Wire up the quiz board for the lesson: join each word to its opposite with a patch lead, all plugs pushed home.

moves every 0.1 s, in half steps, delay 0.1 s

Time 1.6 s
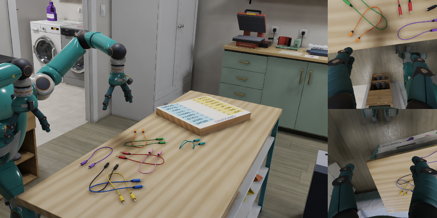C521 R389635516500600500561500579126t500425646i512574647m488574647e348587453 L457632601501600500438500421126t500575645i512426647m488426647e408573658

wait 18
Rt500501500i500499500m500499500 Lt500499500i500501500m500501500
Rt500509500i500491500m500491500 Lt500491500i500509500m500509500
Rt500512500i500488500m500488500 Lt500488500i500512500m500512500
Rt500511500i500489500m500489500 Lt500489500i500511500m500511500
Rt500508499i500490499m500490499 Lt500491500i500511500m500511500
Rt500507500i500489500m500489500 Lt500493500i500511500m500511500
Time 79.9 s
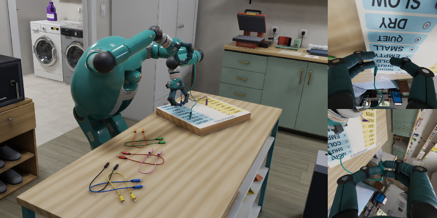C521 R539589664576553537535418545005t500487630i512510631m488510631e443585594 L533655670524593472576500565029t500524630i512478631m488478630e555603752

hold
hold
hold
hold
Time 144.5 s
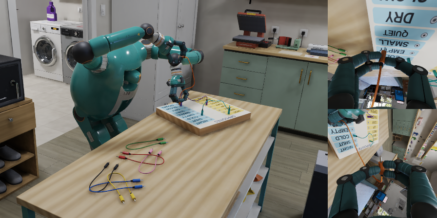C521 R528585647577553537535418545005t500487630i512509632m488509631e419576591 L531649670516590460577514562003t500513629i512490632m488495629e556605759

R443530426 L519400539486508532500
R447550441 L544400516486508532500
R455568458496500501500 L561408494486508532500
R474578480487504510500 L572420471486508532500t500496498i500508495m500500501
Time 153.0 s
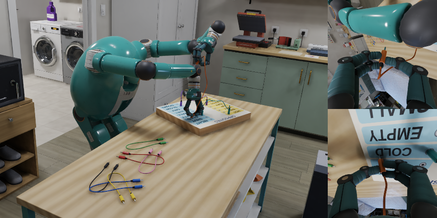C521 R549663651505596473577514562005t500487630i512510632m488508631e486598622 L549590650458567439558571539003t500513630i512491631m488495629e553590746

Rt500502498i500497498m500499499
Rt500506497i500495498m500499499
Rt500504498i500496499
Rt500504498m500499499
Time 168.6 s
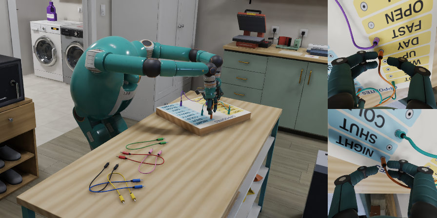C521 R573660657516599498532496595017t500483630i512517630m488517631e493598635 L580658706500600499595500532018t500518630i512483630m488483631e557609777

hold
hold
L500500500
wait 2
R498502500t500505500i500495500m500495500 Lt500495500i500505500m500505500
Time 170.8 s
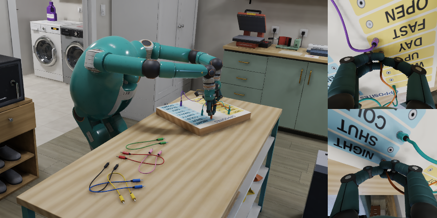C521 R573662657516599498532496595000t500494629i512502630m488501629e493599634 L580662705500600499595500532000t500509628i512496627m488496628e557611776

R504514499 L497534506e499506508
R504516499 L495534507
R502516498 L497532506
R502522498 L500524502
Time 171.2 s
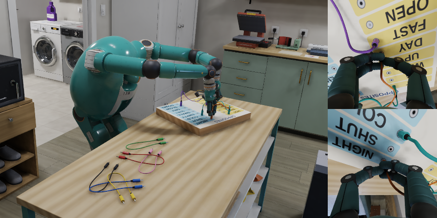C521 R573663657517599499532496595000t500494629i512502629m488500628e493600635 L580663706501600499595499532000t500510627i512496626m488496627e557610777

R504528497t500503499 L502516500
R504530499i500499500m500500501 L502508500
R502528500t500504498i500499500m500499501 L502502500
R502528502i500499500m500499501 L500500500
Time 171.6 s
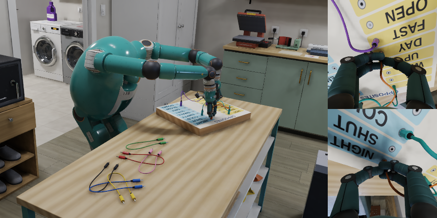C521 R574664656517599499532496594000t500494628i512501628m488500627e493601635 L580662706500600500595500532000t500509629i512496628m488496629e557610776

R499530504t500505498 L500498500
R499530504t500505498 Lt500497499m500501500
Ri500499501m500499501 L500500500i500501500
Lt500496498i500502500m500502499
Lt500495497
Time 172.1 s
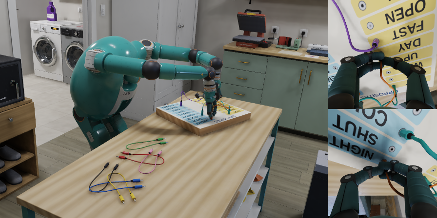C521 R574664657517598499533496594000t500494628i512501627m488499627e493601634 L580661706500600500595500532000t500509629i512496629m488497630e557609776

R499526504 Li500502499m500502499
R497514504t500500499i500504502m500505503 L500498500t500500498i500496500m500496500
R497500506t500490501i500514503m500515504 L500496498t500509500i500487501m500487501
R497490506t500483502i500517503m500517503 L500490498t500515501i500483502m500483502
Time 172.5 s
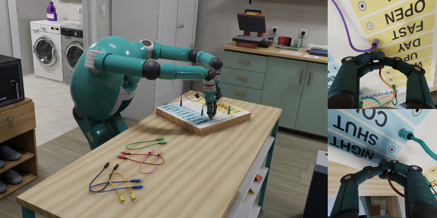C521 R573664657516599499533496594000t500493628i512501628m488500627e493601634 L580661706500600500595500532000t500508629i512496629m488496629e557609777

R499480506i500519503m500523504e500482502 L500486500i500484501m500483501
R502482502t500490501i500519502m500520502 L500488502
R500486500i500509501m500510501 L500494500t500504500
R500492500i500503500m500503500 Lm500498500
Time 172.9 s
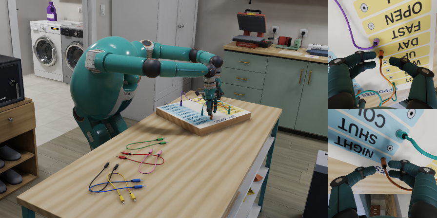C521 R573661657516599498532496595025t500478630i512519630m488520631e493598634 L580659706500600500595500532025t500522630i512480630m488480630e557608777

Rm500498500 L500500500
hold
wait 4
L500504500
R500504500
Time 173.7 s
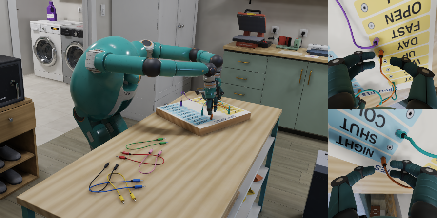C521 R573660657516599498532496595029t500476629i512523631m488522631e493597634 L580658706500600500595500532029t500524630i512478630m488478630e557608776

hold
hold
hold
R492490503502506500500m500499500 L497486510
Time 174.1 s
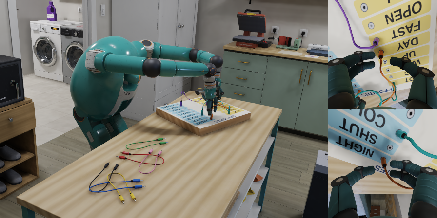C521 R573660657516599498532496595029t500476629i512523631m488522631e493598634 L580659706500600500595500532029t500524630i512478630m488478630e557608776

R483478504502514500500t500503499i500498499m500497499 L493470521
R469464502502524500500t500501500i500499500m500499500 L486446532
R458458495504534501500t500503499i500497499m500498499 L477428539500498500500
R449466475506546501500t500502500i500497500m500498500 L466418528499488496500
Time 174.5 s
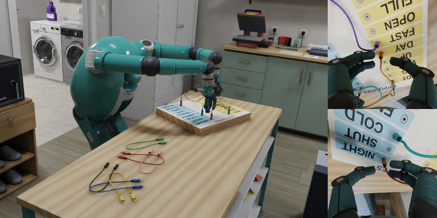C521 R570656658515599498542495591027t500478629i512522630m488521630e491595631 L578652710500600500595500532029t500524630i512478630m488478630e557605781

R442484454508556501500t500501499i500499499m500498499e456478438 L452418510495478493500e495456522
R441506442510562501500t500501501i500499501m500499501e452488437 L437430486493466491500
R443520442508566503500t500501500i500499500m500499500 L430444467491458489500e500462486
R443528444508570503500t500500501i500499501 L425454460489454489500e499454476
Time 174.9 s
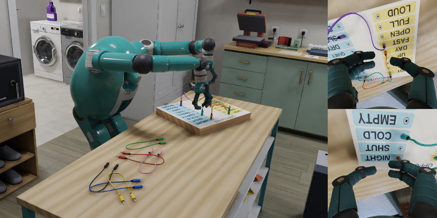C521 R558652649514599497573491567024t500479629i512520630m488520630e482590618 L568635713505600497588497547029t500524630i512478630m488478630e556596786

R444526450508572503500 L422460462487452490500
R442520454506574501500 L420458463485452490500
R439518456506572501500 L420462467485456492500
R439514458506572501500e449494461 L427470474487464494500e492458467
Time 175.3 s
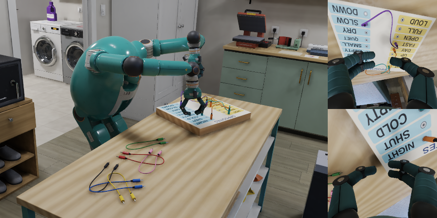C521 R547656639511599496596490527023t500480629i512519631m488519630e472591607 L554627705515599492570495571029t500524630i512478630m488478630e556588780

R439510460504572501500e446488465 L438482482491474495500e493454475
R437506459504572501500 L459496493494484497500
R435506459504572501500 L480510497496492499500
R435504457502572500500 L494512499498496502500
